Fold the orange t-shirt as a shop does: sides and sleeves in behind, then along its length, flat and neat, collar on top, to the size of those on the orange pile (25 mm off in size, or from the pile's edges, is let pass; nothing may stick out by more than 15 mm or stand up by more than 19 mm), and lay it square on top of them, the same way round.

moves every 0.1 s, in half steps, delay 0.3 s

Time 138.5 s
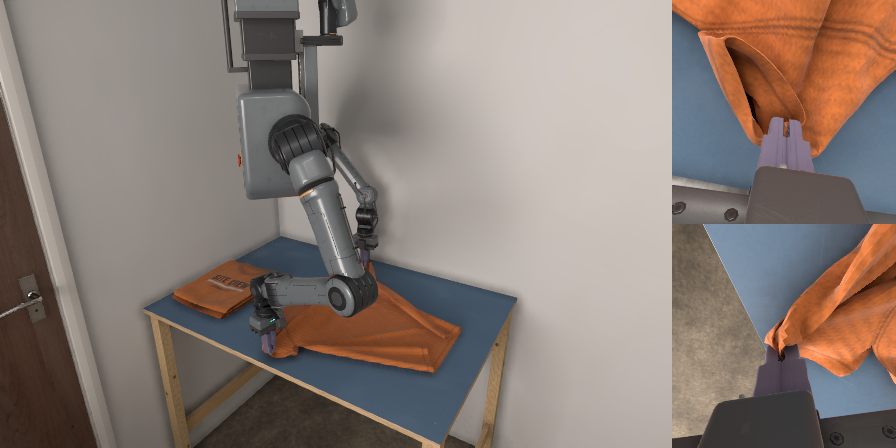C522 R446715534500600500569500573004e507629473 L528713672500600500412500548003e487585694

hold
hold
hold
R497502500 L497500503
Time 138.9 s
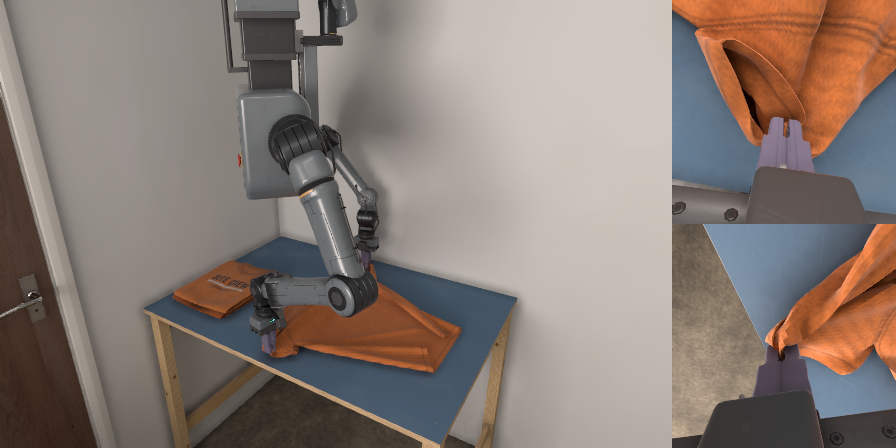C522 R446715534500600500569500573004e507629473 L529715673500600500412500548003e488586693

R494502502 L495502504
R491502505 L494504505
R490504506 L493504504
R487506509 L491504505
R485506510 L488506508
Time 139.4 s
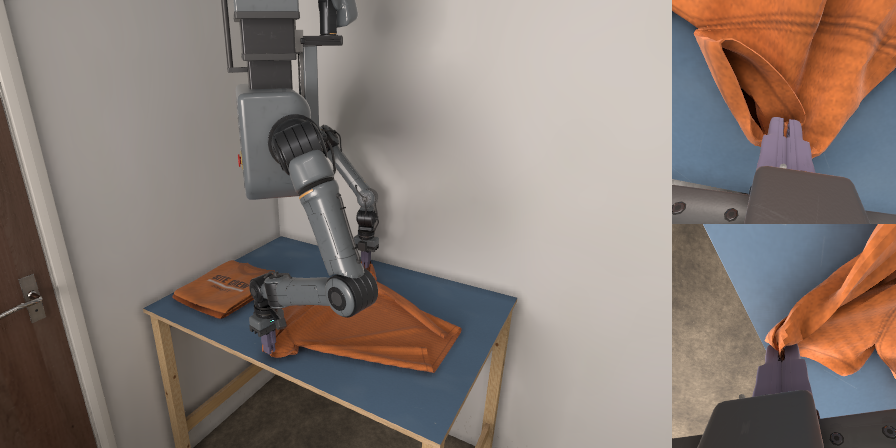C522 R446715535500600500569500573004e506630474 L528715673500600500412500548003e487586694

R483506511 L488506508
R483506511 L488506508
R483506511 L488506508
R482506510 L488506508e500496503
